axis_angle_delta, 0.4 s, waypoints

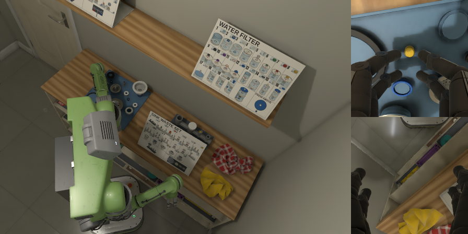R 361 -140 191, 0 0 -100, 0 100 0, 126, tips 18 -74 147, 18 74 147, -18 74 147, -18 -74 147. L 31 738 33, 0 0 -100, 77 63 0, 24, tips 19 20 146, 18 -20 146, -18 -19 147, -18 19 147. Base. Camera 151 -428 1775, 20 43 -88, 97 -20 12

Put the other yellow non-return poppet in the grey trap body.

right position: 0.1 0.0 0.0; index: 0.0 0.0 0.0; middle: 0.0 0.0 0.0
left position: 0.0 0.0 -0.9; rotation: -0.25 0.06 -0.97 0.7; gripper: 1.3; thumb: 0.0 -0.6 0.0; index: 0.0 0.6 0.0; middle: 0.0 0.7 0.0; ring: 0.0 -0.7 0.0
base: 0.0 0.0 0.0
